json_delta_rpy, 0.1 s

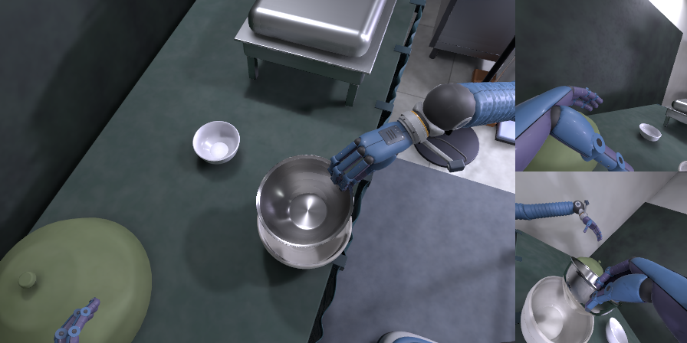R 602 -287 1018, 37 38 -85, 60 60 53, 14, tips 15 26 144, 22 55 142, 6 55 141, -10 60 138. L 840 125 1108, 7 -86 -50, -94 11 -31, 116, tips 15 27 139, 23 -111 142, 6 -111 142, -11 -111 137. Camera 611 72 1702, 23 -41 -88, -92 -38 -6

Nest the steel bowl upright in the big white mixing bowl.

{"right": {"position": {"x": -0.2, "y": 0.1, "z": -10.4}, "rotation": {"roll": -0.1, "pitch": 0.3, "yaw": 0.5}, "grip": 0.00}}
